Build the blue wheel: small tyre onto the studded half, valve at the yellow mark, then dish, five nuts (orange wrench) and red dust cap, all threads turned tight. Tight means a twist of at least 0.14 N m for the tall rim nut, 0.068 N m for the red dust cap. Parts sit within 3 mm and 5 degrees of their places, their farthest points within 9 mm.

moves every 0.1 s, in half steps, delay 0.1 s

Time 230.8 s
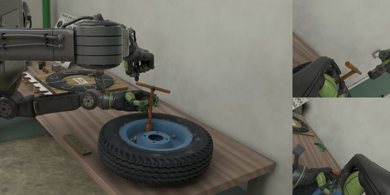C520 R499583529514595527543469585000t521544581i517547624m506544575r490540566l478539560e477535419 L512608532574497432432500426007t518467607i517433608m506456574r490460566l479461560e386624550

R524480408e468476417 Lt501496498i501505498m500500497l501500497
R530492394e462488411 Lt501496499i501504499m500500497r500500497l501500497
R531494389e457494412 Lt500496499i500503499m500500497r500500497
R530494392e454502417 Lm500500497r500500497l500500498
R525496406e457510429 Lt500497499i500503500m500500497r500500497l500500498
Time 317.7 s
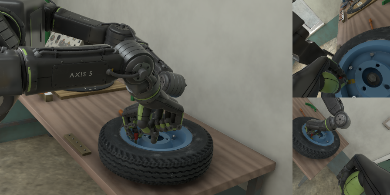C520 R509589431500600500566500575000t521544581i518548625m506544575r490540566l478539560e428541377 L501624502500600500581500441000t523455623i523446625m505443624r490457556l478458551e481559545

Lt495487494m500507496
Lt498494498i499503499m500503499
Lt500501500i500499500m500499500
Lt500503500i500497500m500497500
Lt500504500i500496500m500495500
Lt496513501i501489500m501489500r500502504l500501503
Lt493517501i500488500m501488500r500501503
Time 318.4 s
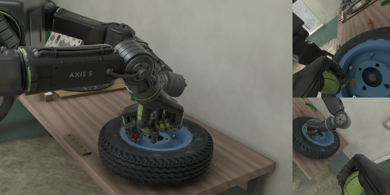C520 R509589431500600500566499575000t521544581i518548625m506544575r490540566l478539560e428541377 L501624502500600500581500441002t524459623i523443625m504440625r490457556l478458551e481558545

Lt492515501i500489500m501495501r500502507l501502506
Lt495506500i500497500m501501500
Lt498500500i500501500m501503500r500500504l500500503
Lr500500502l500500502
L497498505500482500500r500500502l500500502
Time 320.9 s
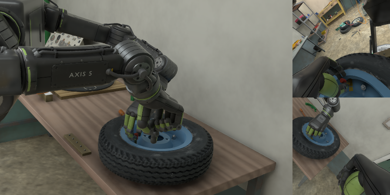C520 R509589431500600500566499575000t521544581i518548625m506544575r490540566l478539560e428541377 L500624503500600500559500581013t515468624i524439625m506441625r490460566l478461559e479566584

Lt500497500i500504500m500505500
Lt500501500i500504500m500501500
Li500505500m500499499
Li500505500m500499499
Li500505500
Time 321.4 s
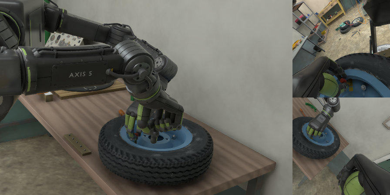C520 R509589431500600500566499575000t521544581i518548625m506544575r490540566l478539560e428541377 L500624502500600500559500580009t515468624i524445625m506443625r490460566l478461559e479566584

Lt500495499i499501499m500503499
Lt501489497i499503498m500506498r500500497l501500498
Lt501492498i499502498m500505498
Lt501492498i499503499r500500497l501500497
Lt500491498i499504499m499506498r500500497
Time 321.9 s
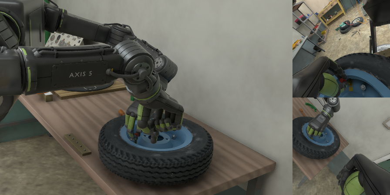C520 R509589431500600500566499575000t521544581i518548625m506544575r490540566l478539560e428541377 L500624503500600500559500580005t515466624i523447625m507443625r490460564l479460557e479566584

Lt500490497r500500497l500500498
Lt500489497r500500497l500500498
L499498502500502500500i499504498m500507497r500500497l500500498
L499498502500516500500l500499498
L499498502500534500500r500499497l500499498e512490463
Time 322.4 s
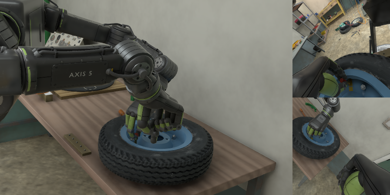C520 R509589431500600500566499575000t521544581i518548625m506544575r490540566l478539560e428541377 L500624503500600500561500579004t515465624i523448625m507444625r490460559l479460554e479566584

L501498502500552500500
L501496502499564498500m499507497l500499498
L501498502499570498500t500489496i499505498r500499499
L500498500500570500500t499487496i499506498m499508496
L500498500500564500500t499486495i498507498m499509496r499498499
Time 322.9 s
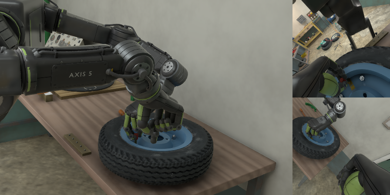C520 R509589431500600500566500575000t521544581i518548625m506544575r490540566l478539560e428541377 L500624503500600500593500538004t517464624i524447625m506444625r490459557l478459551e482564570

L498496501499552498500t499485495
L498496501499532498500t498486495i498507497e502490464
Li498508497m500509496
hold
hold
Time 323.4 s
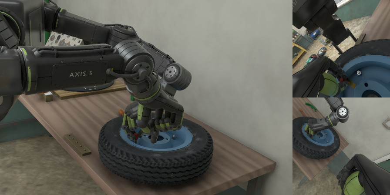C520 R509589431500600500566499575000t521544581i518548625m506544575r490540566l478539560e428541377 L500624503500600500600500506003t517464624i523447625m506444625r490458556l478459551e482562559

L498498501500524500500
L500498500500548500500
L500498500499564498500
L500498500499570498500e496482447
L498498501500566500500
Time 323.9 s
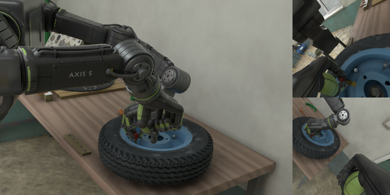C520 R509589431500600500566499575000t521544581i518548625m506544575r490540566l478539560e428541377 L500624503500600500596500471003t517464624i523447625m506444625r490458556l478459551e482561552

L498498501500556500500t497486495m499509495r500499500
L499498502500534500500
hold
L498498501499502498500
Lt495487495
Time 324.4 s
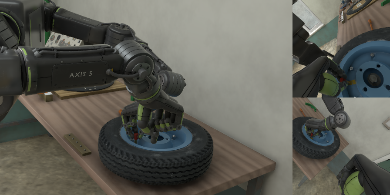C520 R509589431500600500566500575000t521544581i518548625m506544575r490540566l478539560e428541377 L500624502499600500581501441003t517463624i524447626m505445625r490457556l478459551e481559546

hold
Lt496490497i499506498m500506497
Lt499497499i500502499m500502499
Lt500501500i500499500m500499500
Lt500503500i500497500m500497500
Lt500505500i499496500m500495500
Lt499511500i500486499m500489500r500502503l500501501
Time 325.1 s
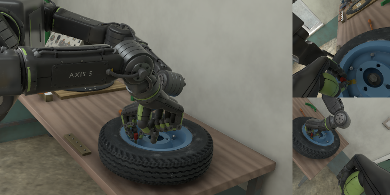C520 R509589431500600500566499575000t521544581i518548625m506544575r490540566l478539560e428541377 L500624502500600500581500441008t517466624i524443626m505442625r490457556l478459551e481559546

Lt498507500i500485499r500503504l501502505
Li500491499m501494500r500502506l500501504
Li500499500l500501503
Li500503500l500500502
L497498503500496500500r500500502
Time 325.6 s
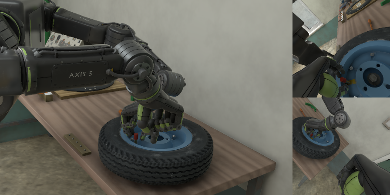C520 R509589431500600500566499575000t521544581i518548625m506544575r490540566l478539560e428541377 L500624502500600500581500441026t516473624i524431625m506433625r490460562l478460556e481559546

L497498503500478500500r500500502l501500502
L499498502500454500500r500500502
L497498503500426500500r500500502l500500502e505512534
L497498505500406500500r500500502l500500502
L497496505500398500500e506514579
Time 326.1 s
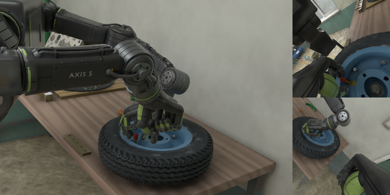C520 R509589431500600500566499575000t521544581i518548625m506544575r490540566l478539560e428541377 L500624502500600500598500479026t515474624i524433625m506433625r490460565l478461558e482561550

L495496504500398500500
L494496502500396500500
L494496502500400500500e486512599
L494498502498414501500
L496498501498436501500
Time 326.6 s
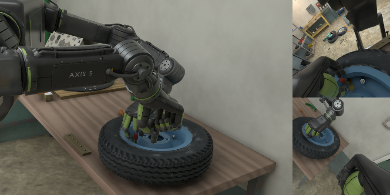C520 R509589431500600500566499575000t521544581i518548625m506544575r490540566l478539560e428541377 L500624503500600501576499565026t515474624i524433625m506433625r490460566l478461559e481565575

L496498501498466501500
hold
L498498501500498500500
hold
hold
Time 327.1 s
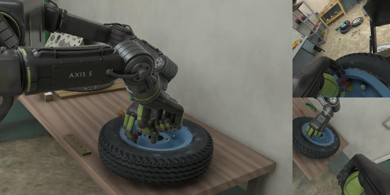C520 R509589431500600500566499575000t521544581i518548625m506544575r490540566l478539560e428541377 L500624503500600500559500581026t515474624i524433625m506433625r490460566l478461559e479565584

L497484503
L497466503
L496442501e507464504
L497428505t500507500i500493500m500493500
L496426516500492500500t500517500i500483500m500483500
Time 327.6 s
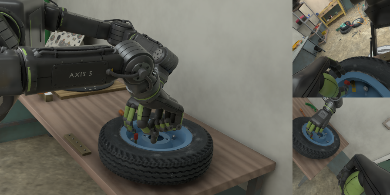C520 R509589431500600500566500575000t521544581i518548625m506544575r490540566l478539560e428541377 L500615503500600500559500581026t515474624i524433625m506433625r490460566l478461560e480562585

L495434526500482500500
L494442537500476500500
L494450543500472500500
L494454545500468500500
L494454545500468500500
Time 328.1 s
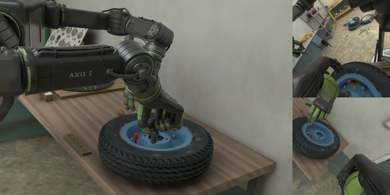C520 R509589431500600500566499575000t521544581i518548625m506544575r490540566l478539560e428541377 L499599511500600500542500591059t515490624i524416625m506416625r490460566l478461560e477553596

L494454545500468500500
L495458541500470500500e472470547
L495474526500482500500
L497490511500494500500
hold
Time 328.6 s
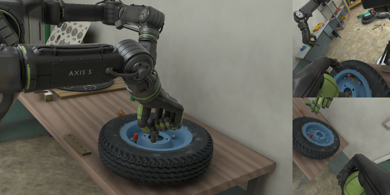C520 R509589431500600500566499575000t521544581i518548625m506544575r490540566l478539560e428540377 L499590520501600499520500598060t515491624i524416625m506416625r490460566l478461560e470546609

hold
hold
hold
hold
hold
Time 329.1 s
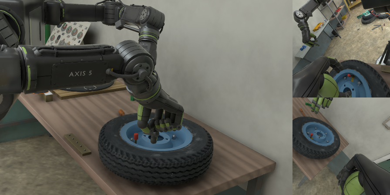C520 R509589431500600500566499575000t521544581i518548625m506544575r490540566l478539560e428540377 L499590520500600500520500598060t515491624i524416625m506416625r490460566l478461560e470546609

hold
hold
L498498501
hold
hold
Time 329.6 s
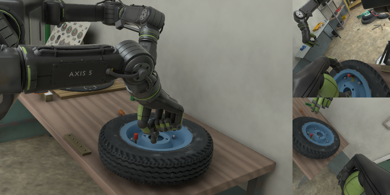C520 R509589431500600500566499575000t521544581i518548625m506544575r490540566l478539560e428540377 L499590520500600500520500598060t515491624i524416625m506416625r490460566l478461560e470546609

hold
hold
hold
hold
hold
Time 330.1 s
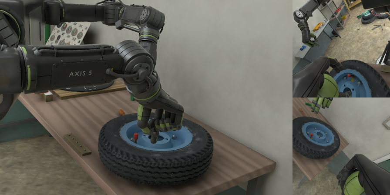C520 R509589431500600500566499575000t521544581i518548625m506544575r490540566l478539560e428540377 L499590520500600500520500598060t515491624i524416625m506416625r490460566l478461560e470546609

done
